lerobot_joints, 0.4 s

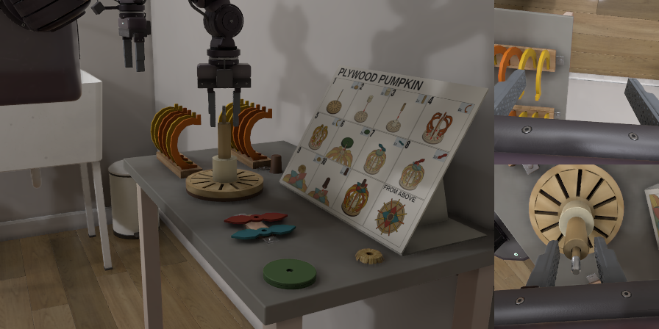R joints 119 7 -119 100 -61 24 -67, 438 8 916, 0 0 -100, 93 -36 0, 38. L joints 8 128 -5 128 -68 32 130, 343 381 1006, 0 0 -100, 0 100 0, 110. Torso joints 676. Base. Camera -16 -1044 1146, 42 87 -28, 90 -44 0
{"right_j1.pos": 119.1, "right_j2.pos": 7.2, "right_j3.pos": -118.8, "right_j4.pos": 100.3, "right_j5.pos": -60.6, "right_j6.pos": 24.0, "right_j7.pos": -67.0, "right_grip.pos": 34, "left_j1.pos": 7.8, "left_j2.pos": 128.3, "left_j3.pos": -5.0, "left_j4.pos": 128.0, "left_j5.pos": -67.5, "left_j6.pos": 31.6, "left_j7.pos": 130.1, "left_grip.pos": 100, "t1.pos": 676.4, "forward.pos": 0.0, "left.pos": 0.0, "turn_left.pos": 0.0}

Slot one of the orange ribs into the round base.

{"right_j1.pos": 127.6, "right_j2.pos": 14.9, "right_j3.pos": -118.7, "right_j4.pos": 103.7, "right_j5.pos": -64.0, "right_j6.pos": 30.8, "right_j7.pos": -72.2, "right_grip.pos": 70, "left_j1.pos": 7.5, "left_j2.pos": 128.2, "left_j3.pos": -4.8, "left_j4.pos": 128.0, "left_j5.pos": -67.4, "left_j6.pos": 31.6, "left_j7.pos": 130.2, "left_grip.pos": 100, "t1.pos": 677.0, "forward.pos": 0.0, "left.pos": -0.1, "turn_left.pos": 0.0}
